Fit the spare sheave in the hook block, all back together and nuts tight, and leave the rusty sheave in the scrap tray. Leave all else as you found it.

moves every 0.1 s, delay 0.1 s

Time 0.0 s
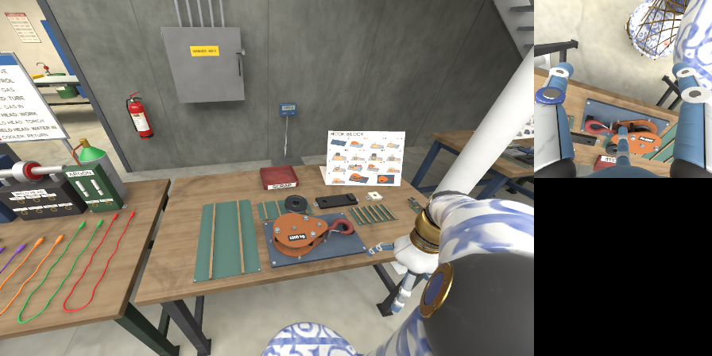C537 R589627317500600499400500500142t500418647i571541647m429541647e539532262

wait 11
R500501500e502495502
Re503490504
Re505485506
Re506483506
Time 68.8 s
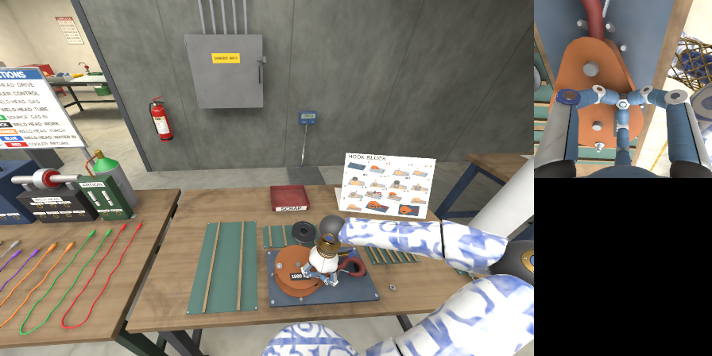C537 R547666339500600501455501411015t500485632i512508633m484509633e604570291

R500500500500559501500t500495500i504502500m497501499
R500500500500561501500m497501499e481477498
R499500500500561501500t500498500i502502499
R500500500500560501500i502501500m499500500
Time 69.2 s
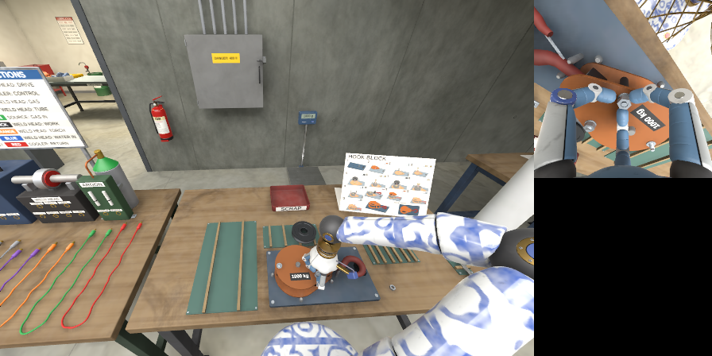C537 R547667339500600501403500477023t500480632i516510633m482510632e597561290

R500499500500560500500m501500500e476479499
R500499500500560500500
R499500500500560501500
R499500500500560501500t500499500
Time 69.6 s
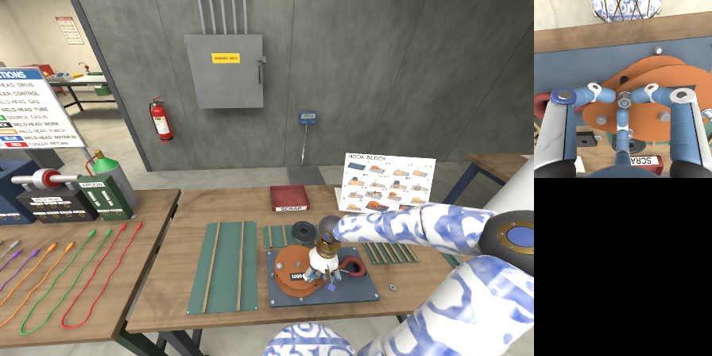C537 R547667338501600500421500562024t500480632i517510632m482510632e586552290

R500500500500560501500e475485499
R500500500500560501500
R500500500500560501500
R500499500500559500500e476490500
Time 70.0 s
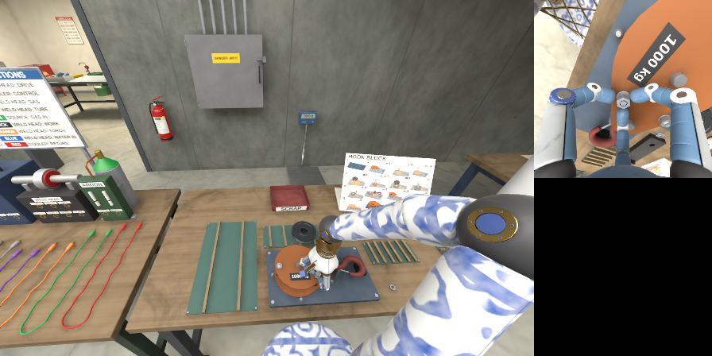C537 R547667338500600500499500600025t500479632i517510632m482510632e574545290

R500499500500560500500
R500500500500559501500
R500500500500559501500e482494500
R500499500500560500500
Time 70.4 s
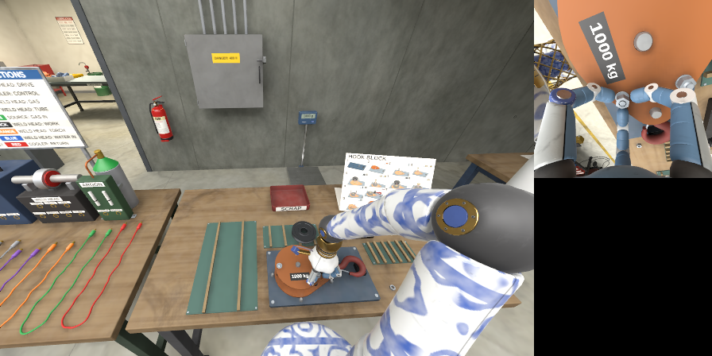C537 R547667338500600500577500563025t500479632i517510632m482510632e564540290

R500499500500560500500
R499500500500560500500e486496501
R500500500500559500500
R501500500500560500500
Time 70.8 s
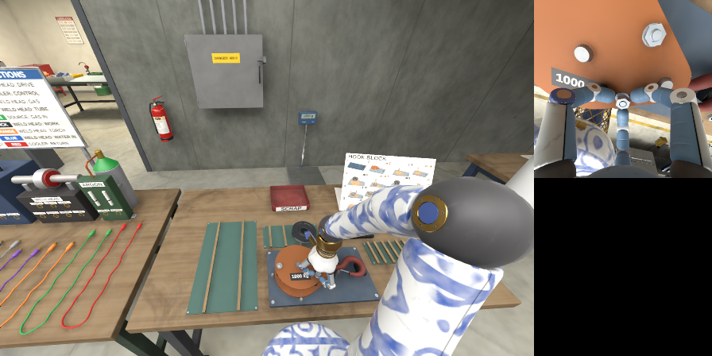C537 R547667338500600500598500480025t500479632i517510632m482510632e557539290

R500499500500560500500
R499499500500555500500
R500500500500536500500
hold
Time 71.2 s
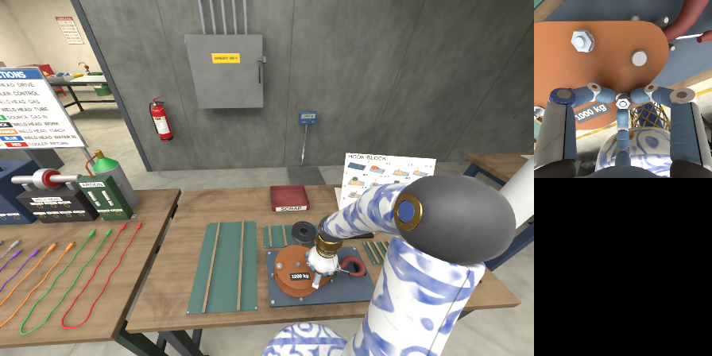C537 R547666339500600500551500414025t500479632i517510632m482510632e551538290

R500500500
hold
hold
hold
Rt500505500i496497500m504498500
